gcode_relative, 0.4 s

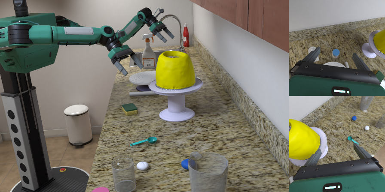R 816 -68 288, 69 -5 -72, -8 -100 0, 110. L 714 499 318, 72 5 -69, 7 -100 0, 110. Base. Camera 1639 -1302 687, -50 80 -34, 86 51 -8

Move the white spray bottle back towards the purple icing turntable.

T2 G91 G1 X-56.0 Y71.3 Z14.1 A0.1 B-1.1 C3.0 S110.0
